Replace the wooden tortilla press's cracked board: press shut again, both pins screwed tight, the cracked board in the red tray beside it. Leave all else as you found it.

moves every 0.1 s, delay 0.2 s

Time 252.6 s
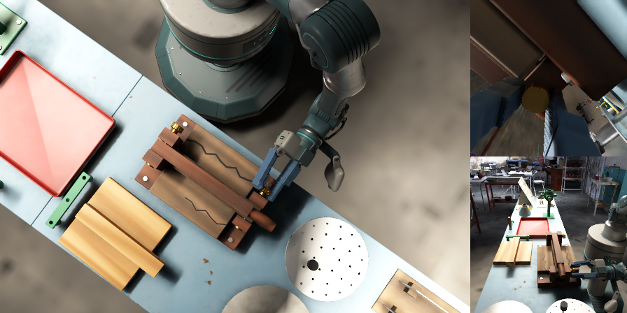C585 R516807253443499418563564456029e541715323

R496503505535501549500
R495501506535501549500
R495500505530501543515
R500501502506501510500
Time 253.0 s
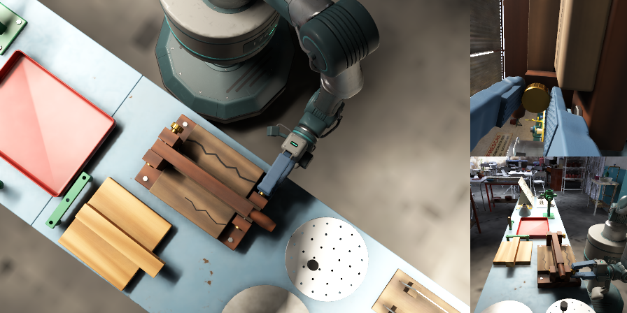C585 R513809255444500417499600501029e541715322

R505503498480501473500
R508502496467501454500
R507497496465500451500
R506493497465500451500
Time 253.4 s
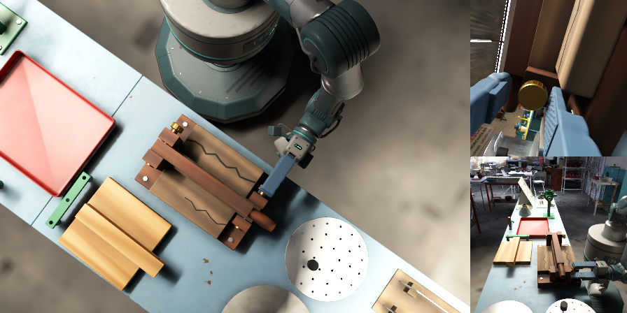C585 R515810254443500418519597486044e542717322

R505490497465499451500
R502489499465499452500
R499489502468499455475
R499492502480499472500
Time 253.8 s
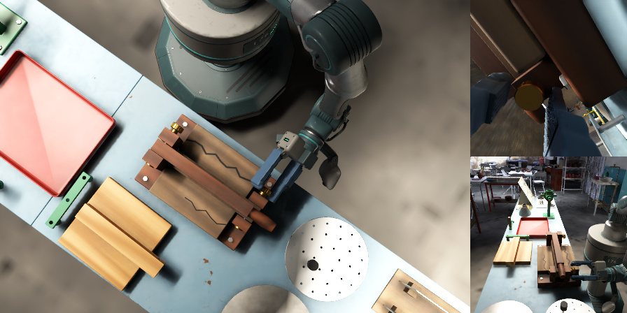C585 R517807252442500418574542448044e541714323

R499496501492500490500
hold
hold
hold
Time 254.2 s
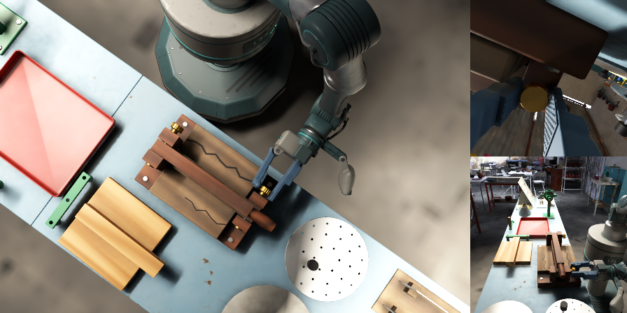C585 R516805253442500418581512443029e541713324

R502500500503500504500
R501503501515500520500
R500505502527500538500
R499506503534500547500
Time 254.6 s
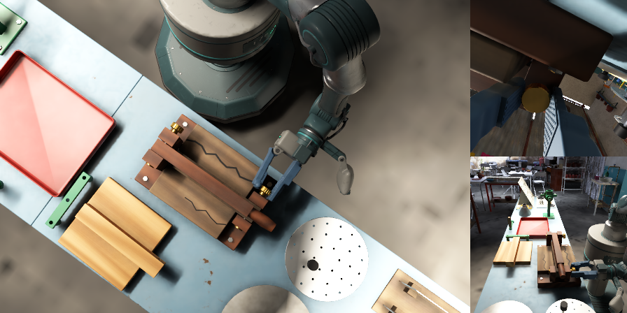C585 R516806253442500418579527444029e541713324

R498506503535500549500
R496504504535501549500
R495503505535501549500
R495501505535501550500
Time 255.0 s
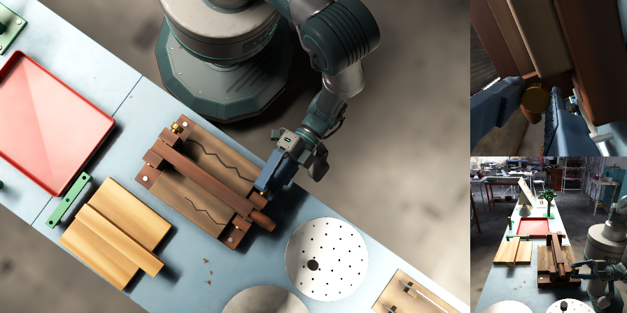C585 R515809254443500418534591476029e541715322

R495500505530501543515
R500501502506501509500
R505503498480501473500
R507501496467501455500
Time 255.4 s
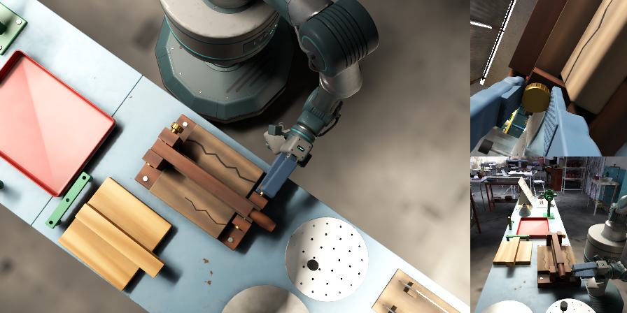C585 R513809255443500418486599510035e541715322

R507497496465500451500
R506493497465499451500
R505491497465499451500
R502489499465499451500
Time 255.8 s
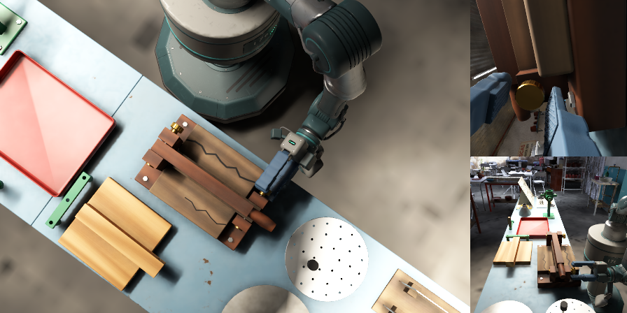C585 R516809253443500418552577463044e542716322

R499488501468500455475
R498492502480500472500
hold
R500499501
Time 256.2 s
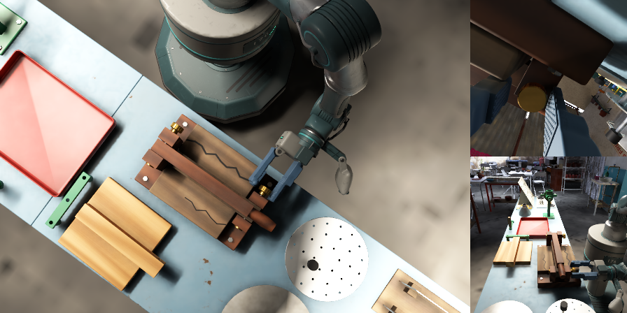C585 R517805253442500418581513443038e541713324

R502499500500499501500
hold
R502499500502500504500
R501502501514500520500
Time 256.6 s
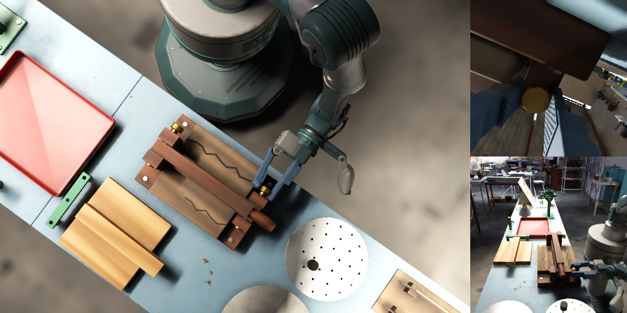C585 R516805253442500418581512443029e541713324

R500505502527500538500
R499506503534500548500
R498505504535500549500
R497504504535500549500
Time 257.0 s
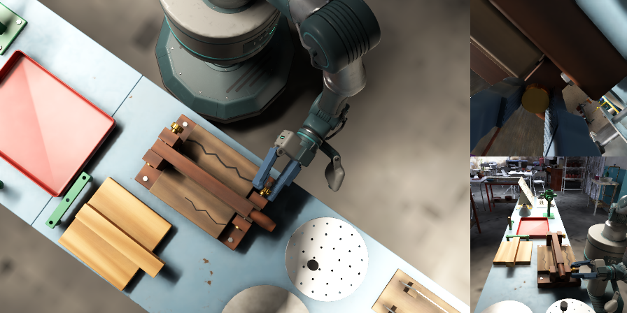C585 R516807253443499418563564456029e541715323

R496503505535501549500
R495501505535501550500
R495500505533501547500
R497499504521501529500
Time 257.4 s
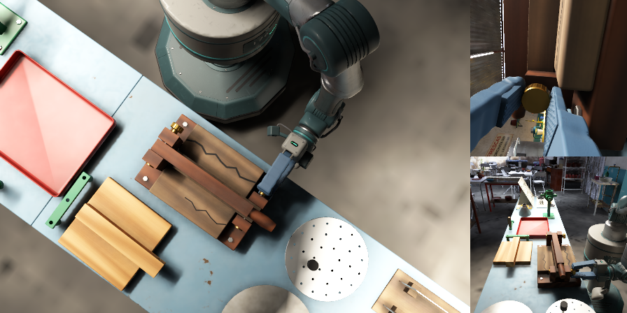C585 R513809255443500418498600501028e541715322

R500499502507501511500
hold
hold
R504502499486500481516
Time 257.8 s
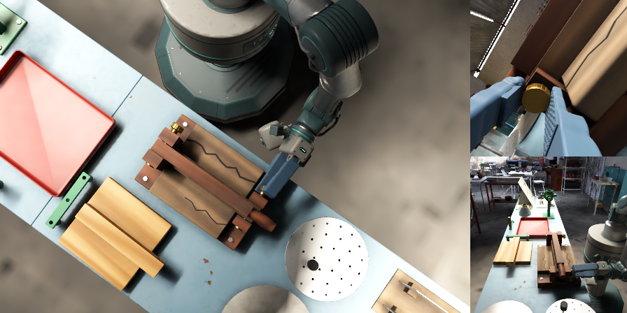C585 R513809256443500418473595518028e541715322

R507503497472500461500
R509502496466499452500
R509500495465499451500
R506494496465499452500
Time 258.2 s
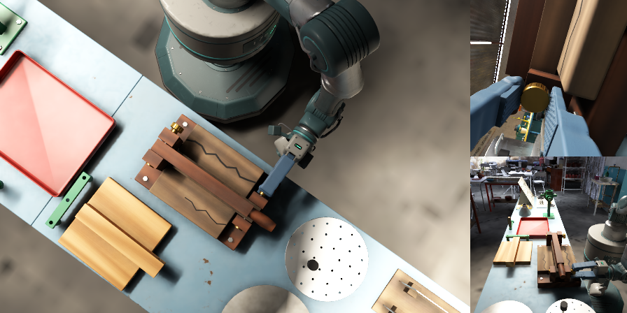C585 R515810254442500418519597486045e542716322

R505490498465499452500
R502488500465499451500
R499488501468499455475
R498493502480500472500
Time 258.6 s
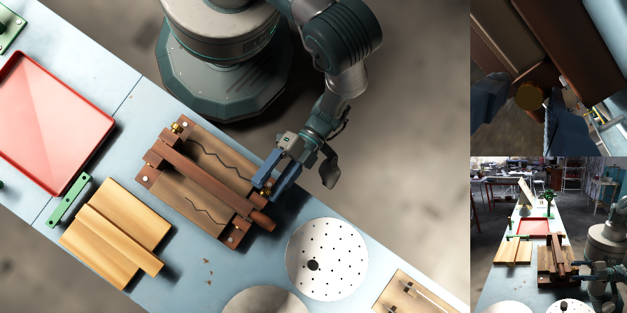C585 R517808253442500418570552451045e542716323

R499497501493500490500
R502499500
R502500500502499504500
R501502501514500521500
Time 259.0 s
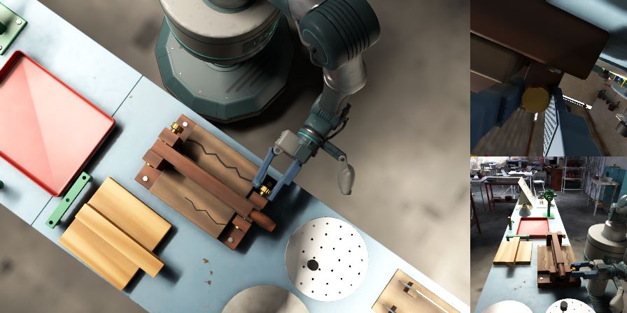C585 R516805253442500418581512443029e541713324

R500505502528500539500
R499506503534500548500
R498505503535500549500
R496504504536501549500
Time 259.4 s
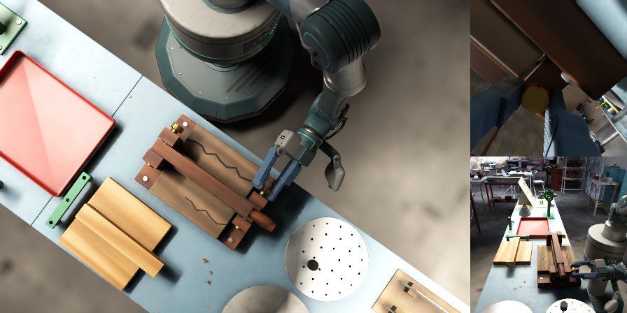C585 R516807253443499418563564456029e541715323

R496503505536501549500
R495501505535501550500
R496500505530501543515
R500501502506501509500
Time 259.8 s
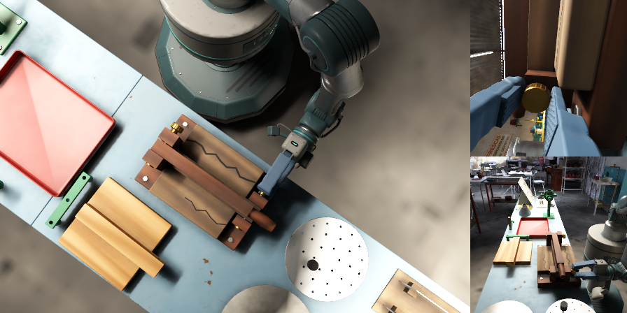C585 R514809255443500418498600501029e541715322

R505503498480501473500
R507501496468501455500
R507497496465500451500
R506493497465499451500
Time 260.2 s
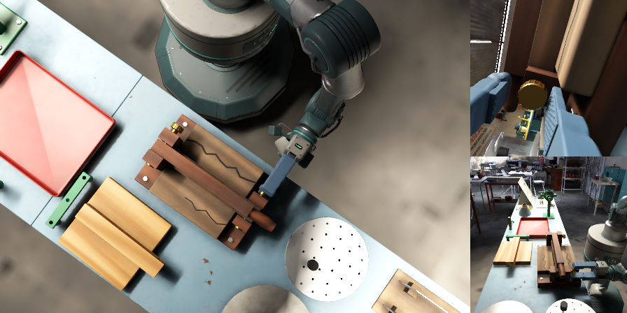C585 R515810254442500418519597486044e542717322

R505491497465499452500
R502488499465499452500
R500488501468499455475
R499492502480500472500
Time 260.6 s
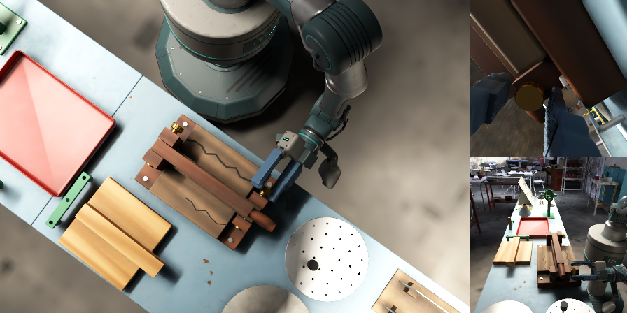C585 R517807253443500418574542448044e542714323

R499497502493500490500
hold
hold
hold
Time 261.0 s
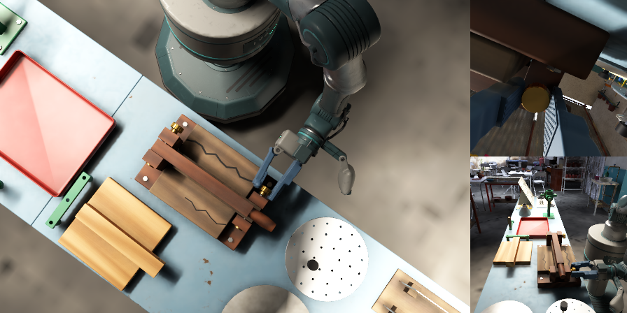C585 R516805253442500418581512443029e541713324

R502500500502500504500
R501502501514500521500
R500505501527500539500
R499506502534500547500
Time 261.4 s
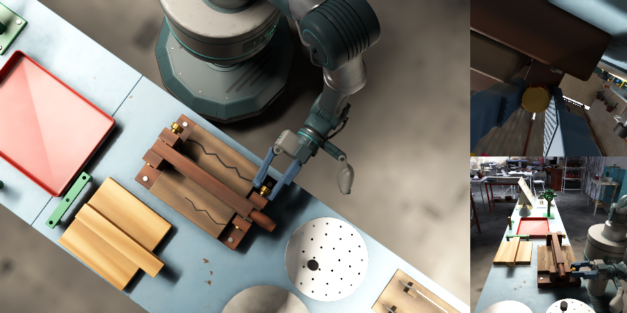C585 R516806253442500418579527444029e541713324

R498505503535500549500
R496504504535501549500
R496503505535501549500
R495501505535501549500
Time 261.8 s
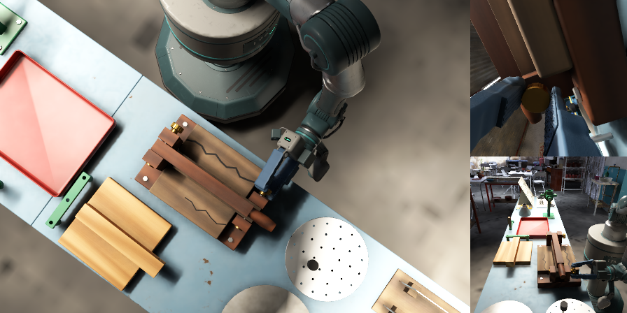C585 R515809254443499418534591476029e541715322

R495500505530501543516
R500501502506501510500
R505503498481501473500
R508502496468501455500
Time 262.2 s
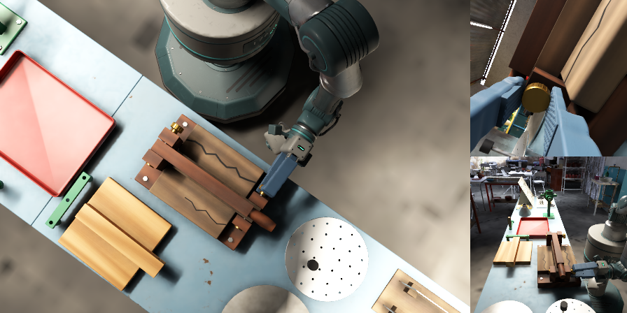C585 R513809255443500418486599509029e541715322

R507497496465500451500
R506493497465500451500
R505490497465499451500
R502489499465499452500
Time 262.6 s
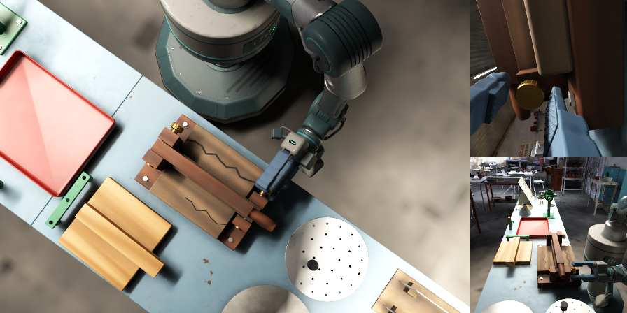C585 R517809253442500418552577463045e542716322

R499489502467499455474
R498492502480500472500
R499496501493500490500
hold
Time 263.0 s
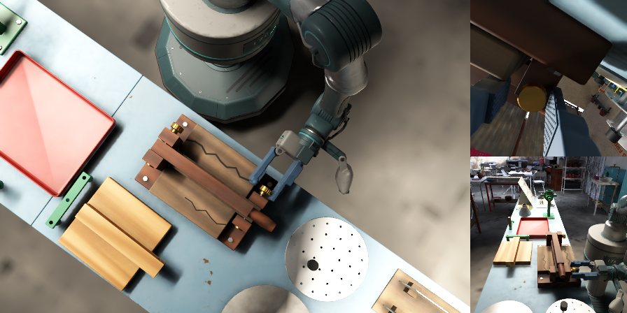C585 R517806253442500418581513443045e541713324

hold
hold
hold
hold
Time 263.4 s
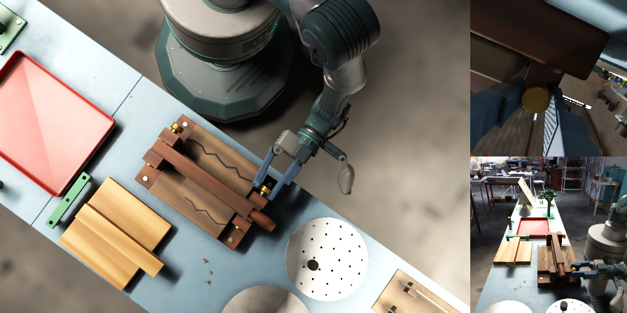C585 R516805253442500418581512443029e541713324

R502499500502499504500
R502502501514500520500
R500505502527500538500
R499505503534500547500
R498505503535500549500
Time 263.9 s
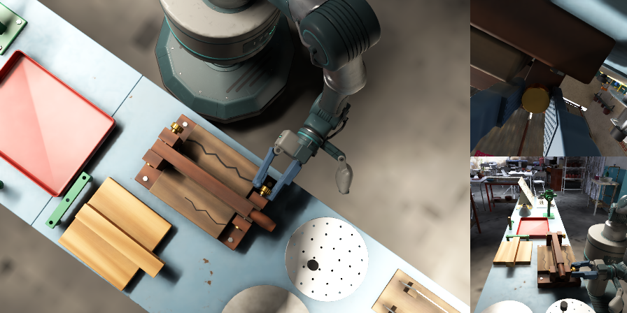C585 R516806253442500418576536446029e541714323

R497504504535500549500
R496503505535501549500
R495501505535501549500
R496500505530501543516
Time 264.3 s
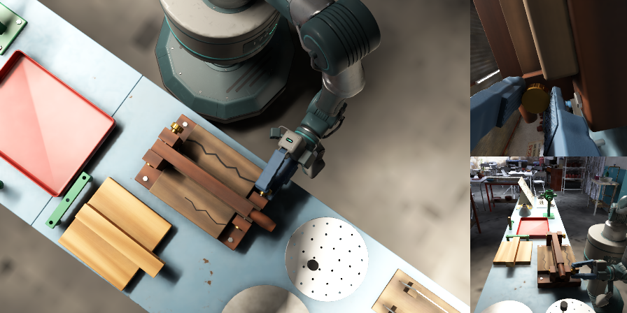C585 R515809254443500418525595482028e541715322

R500501502506501509500
R505503498480501473500
R507501496467500455500
R507497496465500451500
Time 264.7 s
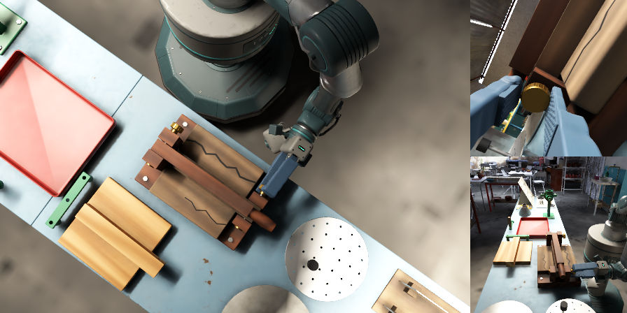C585 R514810255443500418493600505045e542716322

R506493497465499451500
R505490497465499451500
R502489499466499451500
R500489501468499455475
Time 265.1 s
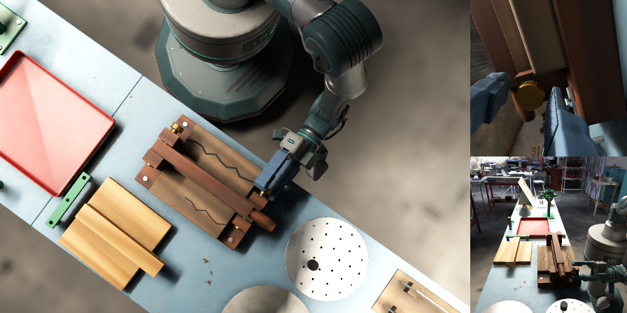C585 R516809253442499418552577463045e542716322

R499492502479500472500
hold
hold
hold
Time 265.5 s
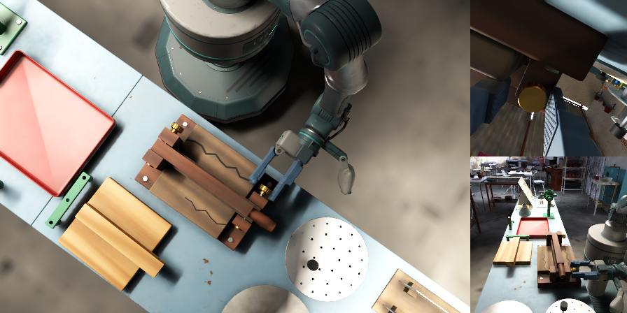C585 R517805253442500418581512443033e541713324

hold
R502499500502499504500
R502502502514499520500
R501505503528500538500
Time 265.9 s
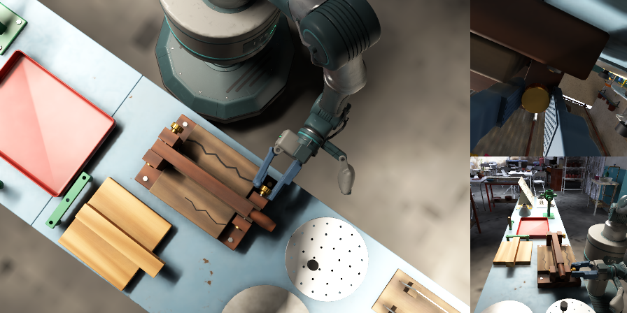C585 R516805253442500418581513443029e541713324

R501506505534500548500
R500505506535500549500
R499504507536501549500
R498503508536501549500
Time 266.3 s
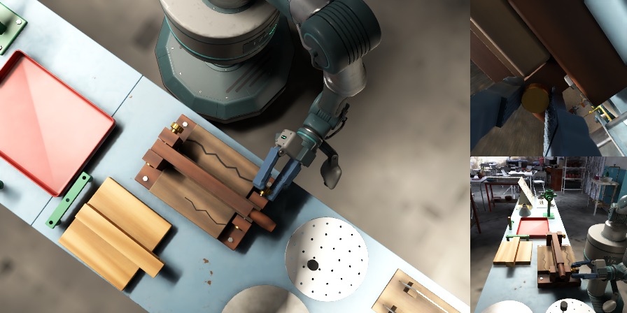C585 R516808254443499418556572460029e542715323

R497501508535501549500
R497499508533501546500
R497499504521501529500
R499499502507501511500
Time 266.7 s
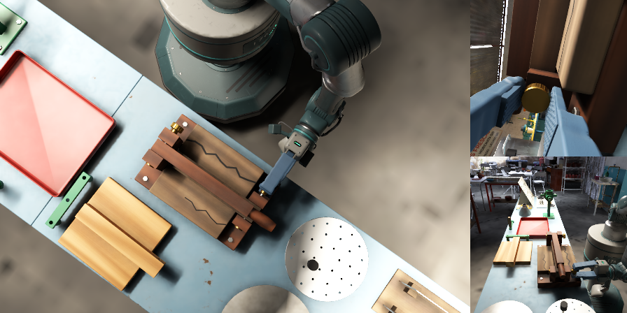C585 R514809256443500418490599507029e542715323

hold
R500499501500500501500
hold
R501498502
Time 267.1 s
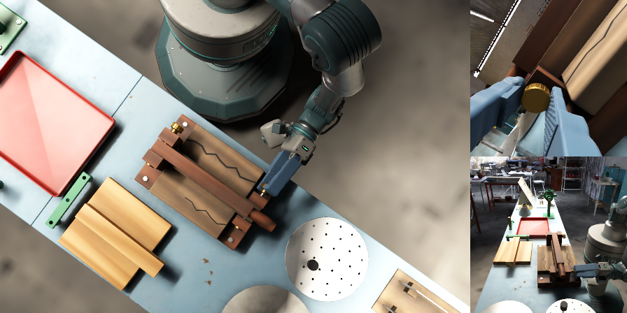C585 R514809257443500418473594519029e542716322

R506498510
R512498519
R516498524
R517498524
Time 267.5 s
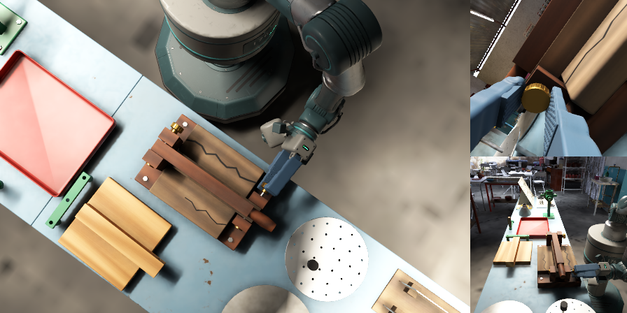C585 R514809258443500418472594519029e543715323

R515499522
R512500519
R506502511497500502500
R501505503493500504500
